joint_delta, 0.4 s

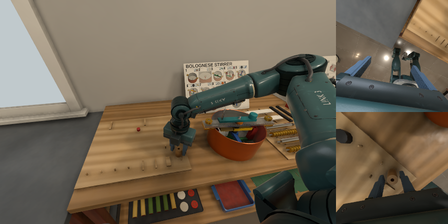R joints 107 49 -123 116 -88 68 114, 400 -212 40, -1 -1 -100, -77 -64 1, 41. L joints 130 64 -89 125 -53 109 -113, 291 248 310, 0 0 -100, 0 -100 0, 110. Torso joints 336. Base. Head -24 36. Camera 109 -36 479, 74 -33 -59, -41 -91 0

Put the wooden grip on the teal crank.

R499500500500498499500475 B500500500 E499500
